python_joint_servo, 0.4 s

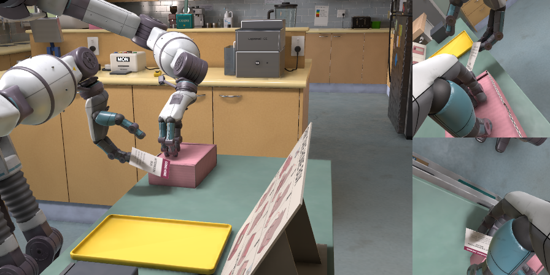R joints 43 48 -66 140 24 -90 -89, 459 -125 917, 87 -8 -48, -44 28 -85, 60, tips 21 17 153, 29 98 154, 6 99 155. L joints 75 43 -87 106 92 -53 -48, 533 32 865, 1 1 -100, 19 98 1, 31, tips 21 -32 153, 30 -84 154, 6 -84 154. Torso joints 540. Base. Camera 820 -1329 1269, -13 96 -26, 99 13 -2
right.servo_j([0.755, 0.838, -1.148, 2.448, 0.414, -1.565, -1.552])
right.gripper.move(0.060)
right.move_thumb(0.021, 0.017, 0.153)
right.move_index(0.029, 0.098, 0.154)
right.move_middle(0.006, 0.099, 0.155)
left.servo_j([1.305, 0.758, -1.510, 1.848, 1.605, -0.917, -0.838])
left.gripper.move(0.031)
left.move_thumb(0.021, -0.032, 0.153)
left.move_index(0.030, -0.084, 0.154)
left.move_middle(0.006, -0.084, 0.154)
torso.move(0.540)
base.move(0.000, 0.000, 0.000)

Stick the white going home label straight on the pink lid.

right.servo_j([0.756, 0.829, -1.151, 2.446, 0.408, -1.571, -1.550])
right.gripper.move(0.057)
right.move_thumb(0.021, 0.020, 0.153)
right.move_index(0.029, 0.097, 0.155)
right.move_middle(0.006, 0.097, 0.155)
left.servo_j([1.314, 0.770, -1.495, 1.860, 1.625, -0.930, -0.842])
left.gripper.move(0.032)
left.move_index(0.030, -0.084, 0.155)
